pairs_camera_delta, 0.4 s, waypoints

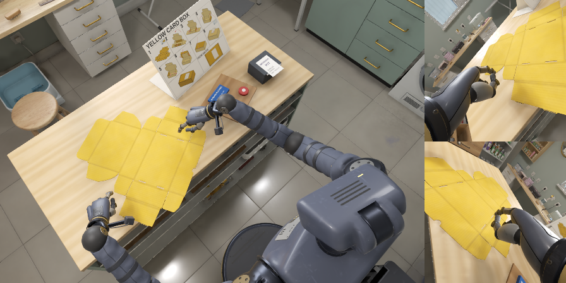R -72 -50 1197, -9 43 90, -99 -10 -5, 0, tips 33 78 94, 29 110 121, 6 40 64, -10 37 58, -22 37 54. L -369 254 1054, -2 35 94, 36 88 -32, 0, tips 33 -78 95, 29 -110 121, 6 -40 64, -10 -38 59, -22 -37 55. Base. Camera 2025, -1 -44 -90

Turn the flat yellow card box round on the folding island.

R: position x=+1 y=+25 z=+48 rotation rx=+0.0 ry=+0.0 rz=+0.1 thumb thumb_x=+0 thumb_y=+1 thumb_z=+0 index index_x=+0 index_y=+0 index_z=+0 middle middle_x=+0 middle_y=+0 middle_z=+0 ring ring_x=+0 ring_y=+0 ring_z=+0 little little_x=+0 little_y=+0 little_z=+0 | L: position x=+1 y=+25 z=+46 rotation rx=-0.2 ry=-0.8 rz=-0.2 thumb thumb_x=+0 thumb_y=+0 thumb_z=+1 index index_x=+0 index_y=+0 index_z=+0 middle middle_x=+0 middle_y=+0 middle_z=+0 ring ring_x=+0 ring_y=+0 ring_z=+0 little little_x=+0 little_y=+0 little_z=+0 | base forward=+0 left=+0 turn_left=+0.0
